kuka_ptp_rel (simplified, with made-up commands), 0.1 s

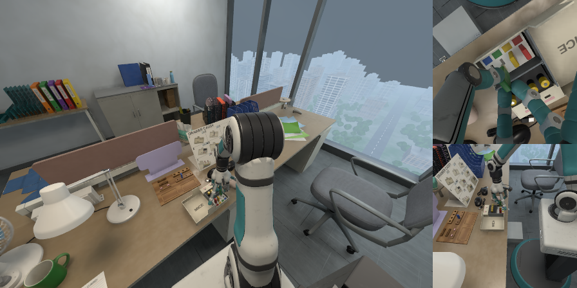R joints 23 16 123 3 49 -36, 429 -142 854, -11 9 -99, 98 20 -10, 14, tips 0 -14 146, 113 -37 129, 9 13 148, -10 13 148, -112 -37 129. Torso joints 589. Base. Camera 15 141 1550, 69 -42 -60, -52 -85 0

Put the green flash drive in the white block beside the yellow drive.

PTP_REL {A1 0.08, A2 0.97, A3 0.17, A4 0.04, A5 -1.14, A6 -0.14}
GRIP(0.0)
